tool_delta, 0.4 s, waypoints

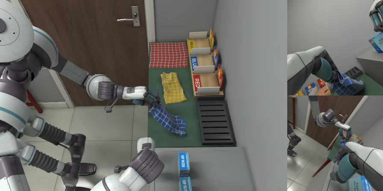R -62 935 410, 1 100 0, 4 0 100, 36, tips 21 30 153, 30 86 154, 6 86 155. L -15 949 697, 73 68 -9, -67 73 8, 0, tips 18 -45 154, 26 -62 154, 6 -60 154. Base. Camera 1125, -6 78 62, 100 8 0

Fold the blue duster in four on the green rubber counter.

R500500500500500500501t500500500i500500500 L490459493485500501500t507471489i503517493m501507496 B500500500
